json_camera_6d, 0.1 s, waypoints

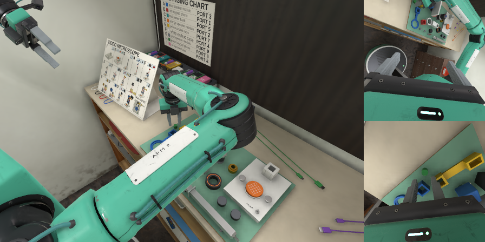R -32 4 867, 3 74 67, 98 -14 11, 31. L -379 -190 579, 64 69 34, 55 -9 -83, 110. Camera 651, -3 -73 -68
{"right": {"position": [-0.032, 0.004, 0.867], "rotation": [-0.175, -0.661, 0.730, 0.984, -0.141, 0.108], "gripper": 0.031}, "left": {"position": [-0.379, -0.190, 0.579], "rotation": [0.544, -0.715, 0.439, 0.548, -0.094, -0.831], "gripper": 0.110}}

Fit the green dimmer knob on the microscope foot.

{"right": {"position": [-0.032, 0.002, 0.882], "rotation": [-0.177, -0.666, 0.724, 0.984, -0.142, 0.110], "gripper": 0.031}, "left": {"position": [-0.378, -0.190, 0.578], "rotation": [0.544, -0.714, 0.441, 0.550, -0.094, -0.830], "gripper": 0.110}}
